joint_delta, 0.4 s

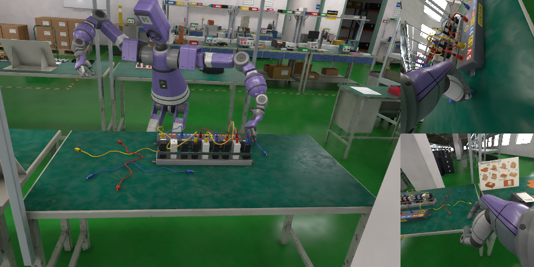R joints 39 130 -31 122 2 29 152, 406 -291 267, -5 63 -77, 100 3 -3, 9, tips 17 30 107, 18 64 108, 6 44 74, -10 40 66. L joints 31 100 -52 72 3 32 53, 378 642 25, 22 30 -93, -81 58 0, 0, tips 12 -41 124, 17 -52 126, 6 -45 63, -10 -43 56. Torso joints 415. Base. Camera 1883 639 692, -90 -18 -40, -22 97 7

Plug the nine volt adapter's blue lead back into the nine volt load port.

R500500500500500500500499t501500500i500500500m500500499r500500500 L504501492504508498492500t504482493i503519492m500500500r500500500 B500500500
